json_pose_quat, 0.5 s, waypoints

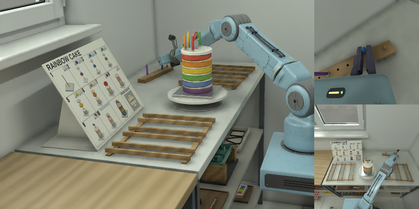R 745 -474 59, 82 -43 -37, -46 -89 -1, 8. Base. Camera -19 1576 570, 35 -88 -31, -94 -35 -5
{"arm": {"position": [0.745, -0.474, 0.059], "rotation": [0.128, 0.803, -0.202, 0.545], "gripper": 0.008}, "base": [0.000, 0.000, 0.000]}

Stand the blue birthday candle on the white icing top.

{"arm": {"position": [0.744, -0.472, 0.081], "rotation": [0.129, 0.803, -0.202, 0.546], "gripper": 0.006}}
